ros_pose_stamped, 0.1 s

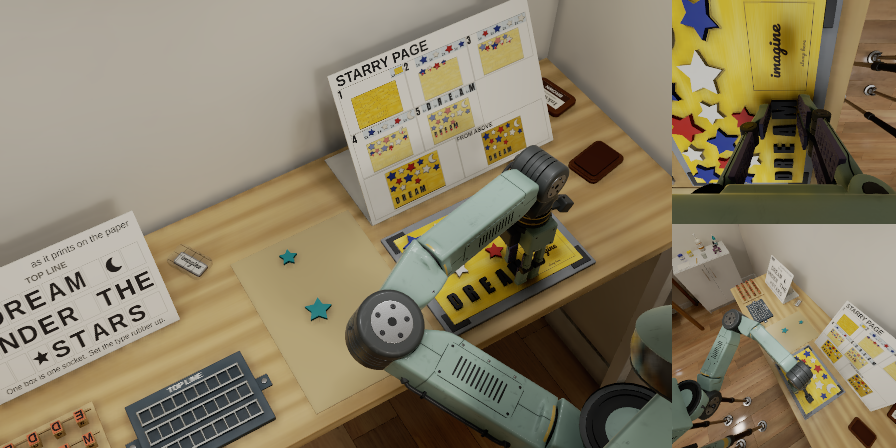R 577 -219 882, 0 0 -100, -98 20 1, 35. Base. Camera 112 531 2147, 48 -36 -80, -65 -76 -5
pose: {position: {x: 0.5772, y: -0.2190, z: 0.8821}, orientation: {x: 0.631, y: -0.776, z: -0.002, w: 0.001}}
gripper: {position: 0.0346}
base: {forward: 0.0000, left: 0.0000, turn_left: 0.000}

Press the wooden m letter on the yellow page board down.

pose: {position: {x: 0.5723, y: -0.2182, z: 0.8921}, orientation: {x: 0.631, y: -0.775, z: -0.013, w: 0.008}}
gripper: {position: 0.0464}
base: {forward: 0.0001, left: 0.0001, turn_left: 0.000}
